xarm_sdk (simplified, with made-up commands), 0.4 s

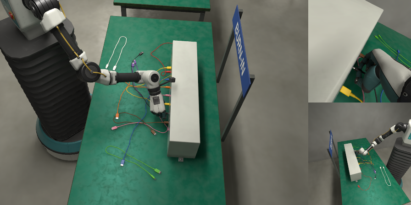R 283 -693 40, 23 -20 -95, -62 -78 2, 1, tips 17 34 107, 19 55 109, 6 46 62, -10 43 56, -22 42 51. Base. Camera -330 -1269 1344, 39 42 -82, 76 -64 3
arm.set_servo_cartesian([283.4, -693.1, 40.5, 179.0, -17.5, -38.2])
arm.set_gripper_position(5)
arm.move_thumb(17.3, 34.4, 107.1)
arm.move_index(18.7, 54.5, 108.9)
arm.move_middle(6.4, 45.6, 62.1)
arm.move_ring(-9.8, 42.8, 55.8)
arm.move_little(-21.9, 41.6, 50.8)
base.move(0.0, 0.0, 0.0)

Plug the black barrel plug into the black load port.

arm.set_servo_cartesian([288.4, -692.9, 44.4, 179.6, -14.5, -37.8])
arm.set_gripper_position(0)
arm.move_thumb(21.0, 58.6, 89.0)
arm.move_index(25.8, 27.9, 83.7)
arm.move_middle(6.4, 45.8, 61.7)
arm.move_ring(-9.9, 42.8, 55.8)
arm.move_little(-21.6, 42.3, 50.1)
base.move(0.1, 0.0, 0.0)
